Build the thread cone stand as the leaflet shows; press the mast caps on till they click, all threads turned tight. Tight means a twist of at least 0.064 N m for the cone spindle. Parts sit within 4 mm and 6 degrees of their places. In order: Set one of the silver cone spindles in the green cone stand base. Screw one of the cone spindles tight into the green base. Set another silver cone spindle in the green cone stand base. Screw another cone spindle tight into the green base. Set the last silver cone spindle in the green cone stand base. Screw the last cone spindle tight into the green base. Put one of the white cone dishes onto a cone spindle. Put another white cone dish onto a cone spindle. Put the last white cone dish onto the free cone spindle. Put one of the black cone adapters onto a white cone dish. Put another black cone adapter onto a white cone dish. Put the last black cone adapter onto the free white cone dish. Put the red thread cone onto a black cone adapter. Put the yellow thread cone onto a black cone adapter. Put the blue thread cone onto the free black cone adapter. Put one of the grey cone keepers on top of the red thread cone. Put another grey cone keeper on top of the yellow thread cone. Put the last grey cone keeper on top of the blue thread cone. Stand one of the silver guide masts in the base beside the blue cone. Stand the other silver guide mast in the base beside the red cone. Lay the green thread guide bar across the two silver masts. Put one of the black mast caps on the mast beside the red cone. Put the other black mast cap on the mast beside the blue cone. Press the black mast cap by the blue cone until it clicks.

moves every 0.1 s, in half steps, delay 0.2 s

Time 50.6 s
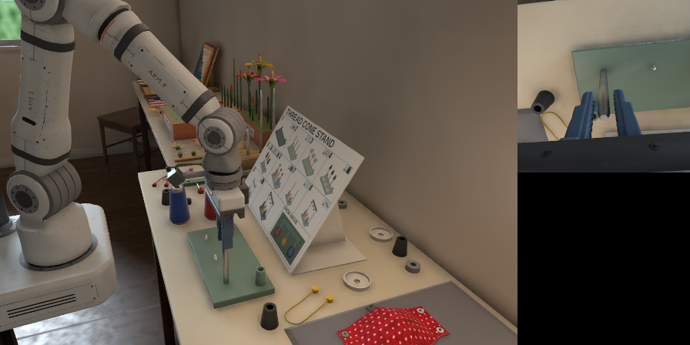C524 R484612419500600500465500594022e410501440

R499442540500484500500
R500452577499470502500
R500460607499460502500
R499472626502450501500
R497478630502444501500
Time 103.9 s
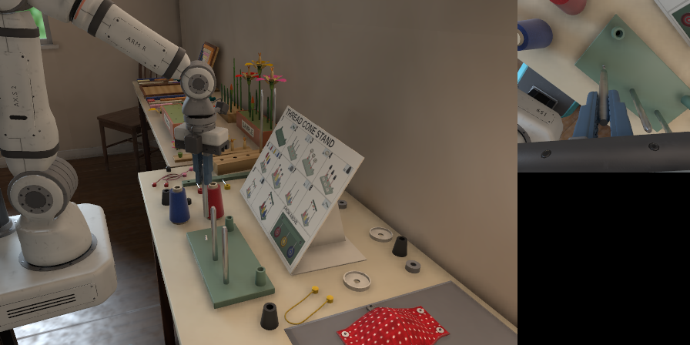C524 R470602459500600500593500464011e390498447

hold
hold
hold
hold
R501510498
R501520498
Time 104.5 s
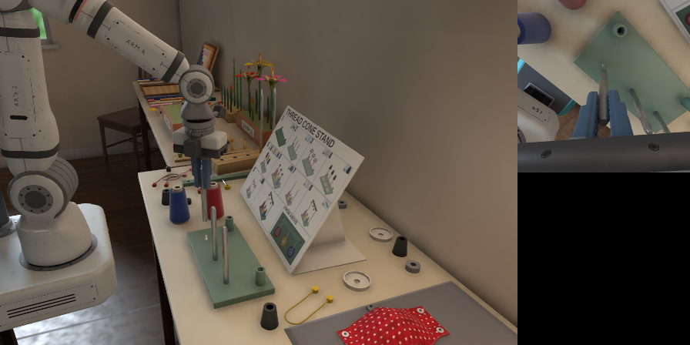C524 R469603459501600500594500466011e389498447

R501532498502500501500
R500536500
R501534498
R500526500
R500518500
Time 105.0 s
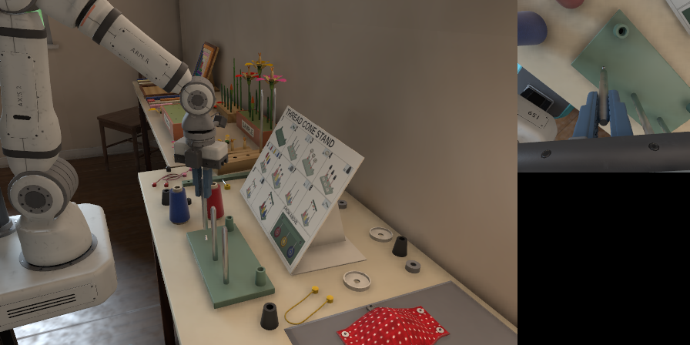C524 R469610459500600501594500466011e394498448

R500514500
R500512500
R500510500
R500508500
R500506500
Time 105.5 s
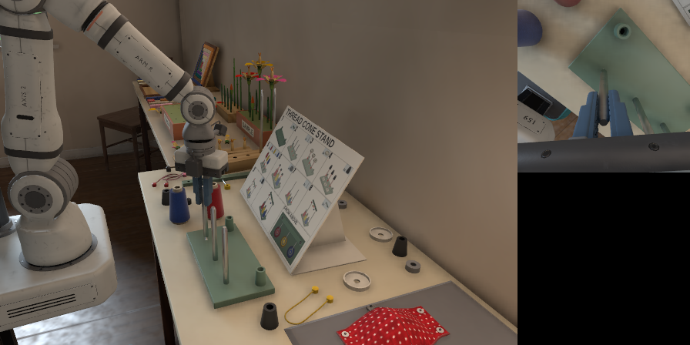C524 R469614459500600501594500466011e397498448

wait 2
R500500500
hold
R500500500500508500500
R500500500500546500500
R501498498502586501500
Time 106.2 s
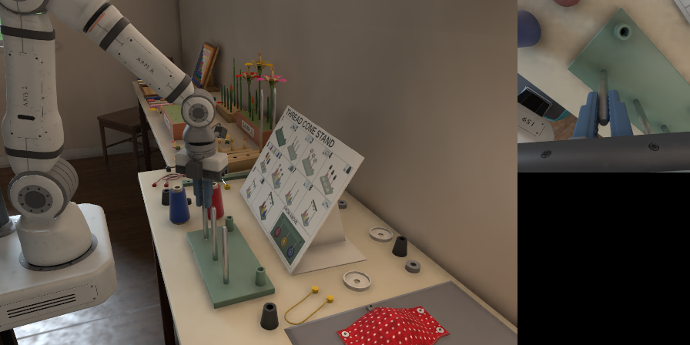C524 R469615459500600501594500465011e398498449

R501498498502610501500
R501498498502616501500
R501498498501616503500
R501498498501610503500
R501498496502586501500
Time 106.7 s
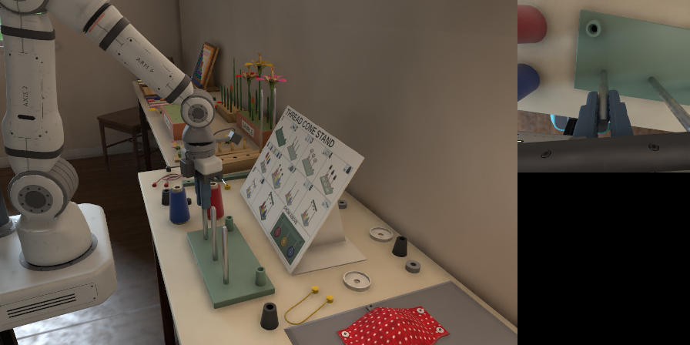C524 R469615459500600501541500409011e398498449

R501498496500560500500
R501498496500544500500
R501498496502538501500
R501498496502538501500
R501498496502544501500
